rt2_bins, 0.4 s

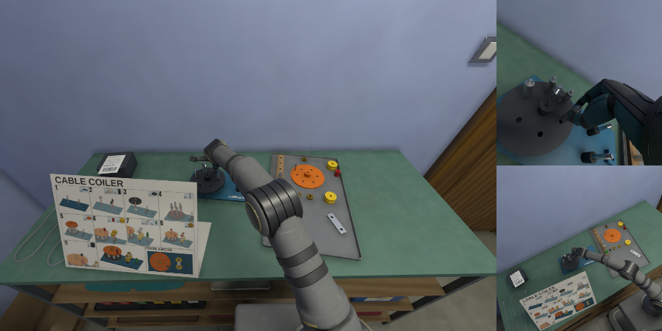R 633 273 98, 3 18 -98, 98 -17 0, 3, tips 13 28 104, 13 50 105, 5 37 53. Base. Camera 23 158 675, 74 -1 -68, -2 -100 0

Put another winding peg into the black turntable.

0 127 128 124 122 123 128 254 128 128 128 128 128 128 128 128 128 128 128 128
